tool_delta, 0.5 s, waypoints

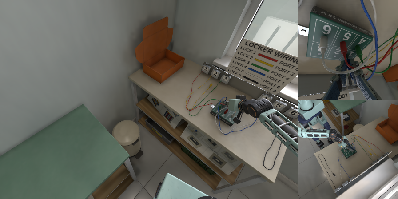R 476 690 521, 5 75 66, -100 0 7, 13. Base. Camera 1538, 0 78 62, 100 0 0

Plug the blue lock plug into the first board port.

R516501513500501500488 B500500500
